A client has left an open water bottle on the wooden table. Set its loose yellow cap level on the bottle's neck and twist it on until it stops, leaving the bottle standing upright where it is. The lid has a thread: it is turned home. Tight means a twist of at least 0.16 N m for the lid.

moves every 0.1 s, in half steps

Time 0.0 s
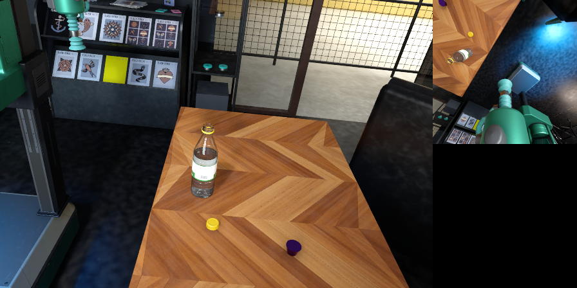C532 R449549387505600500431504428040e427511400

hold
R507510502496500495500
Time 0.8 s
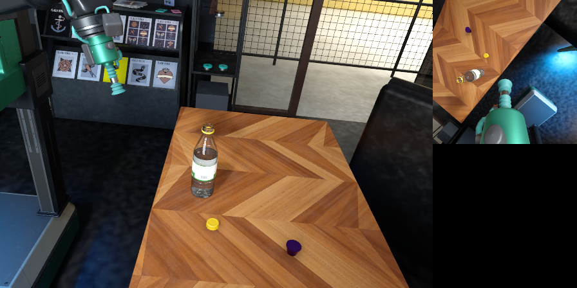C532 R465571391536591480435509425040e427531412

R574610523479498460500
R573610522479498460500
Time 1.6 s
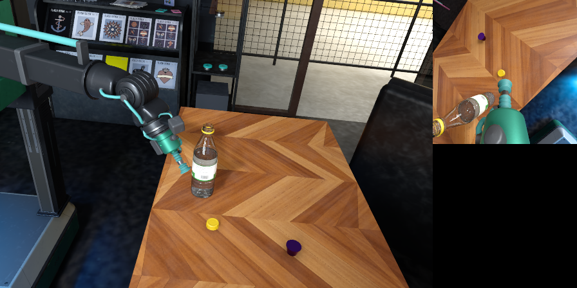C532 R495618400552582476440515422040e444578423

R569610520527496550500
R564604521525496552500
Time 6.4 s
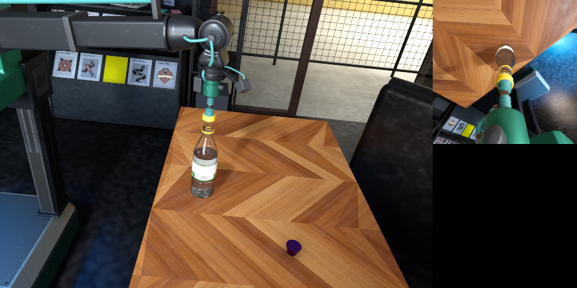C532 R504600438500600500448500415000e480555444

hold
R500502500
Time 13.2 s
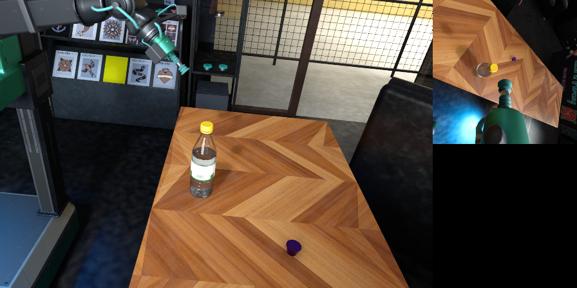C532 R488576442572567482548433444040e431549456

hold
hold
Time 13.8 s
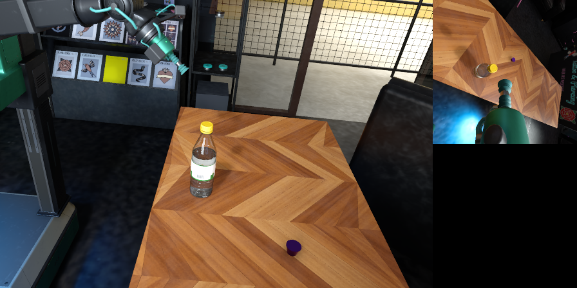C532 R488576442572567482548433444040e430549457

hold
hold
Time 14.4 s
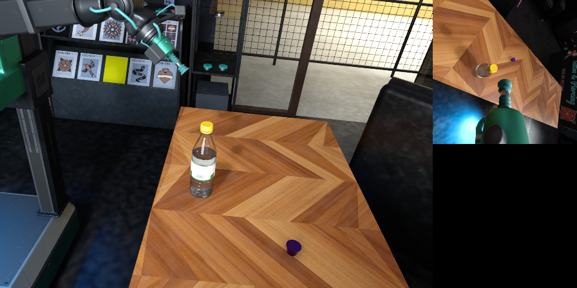C532 R488576442572567482548433444040e430549457

hold
hold
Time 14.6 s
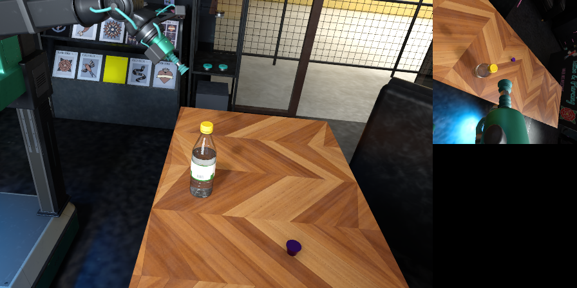C532 R488576442572567482548433444040e430549457

hold
hold
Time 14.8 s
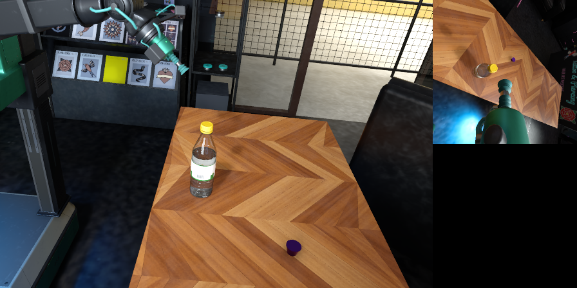C532 R488576442572567482548433444040e430549457

done
